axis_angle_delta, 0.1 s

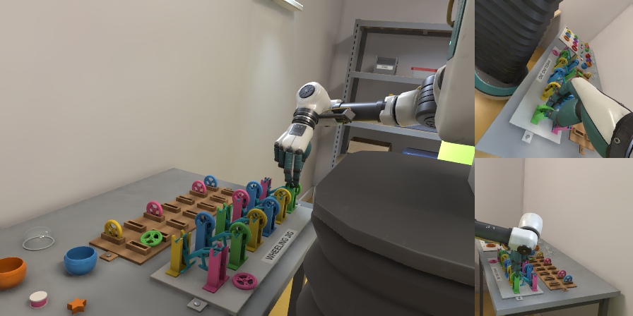R 324 -441 90, 0 3 -100, 3 100 3, 2, tips 15 36 124, 24 52 125, 7 53 124, -10 43 56, -22 42 51. Base. Camera 94 383 359, 41 -87 -26, -89 -45 10

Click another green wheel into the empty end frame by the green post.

position: -0.1 0.0 1.0; rotation: 0.86 0.44 -0.27 0.1; gripper: 0.0; thumb: 0.3 2.1 -0.8; index: -0.3 -1.0 -0.4; middle: -0.1 -0.9 -0.5; ring: 0.0 -0.1 0.0; little: 0.1 0.0 0.0
base: 0.0 0.0 0.0
